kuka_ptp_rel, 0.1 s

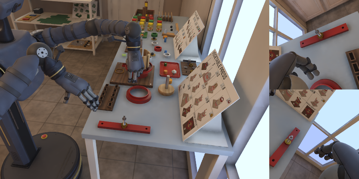R joints 98 61 -63 120 78 -98 55, 478 -248 203, 0 0 -100, 100 0 0, 96, tips 15 -12 123, 21 106 124, 4 106 125, -13 107 122, -28 104 102. L joints 106 10 -91 50 110 -85 -28, 624 30 162, -11 29 -95, -32 90 31, 32, tips 15 -23 124, 24 -70 126, 6 -70 125, -10 -40 66, -22 -39 59. Torso joints 580. Base. Camera 730 -795 689, -8 81 -59, 99 13 4

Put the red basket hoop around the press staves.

L: PTP_REL {A1 -0.02, A2 -0.02, A3 0.00, A4 -0.07, A5 0.00, A6 -0.01, A7 -0.04}
SET_base({forward 0.0, left 0.0, turn_left -0.70})
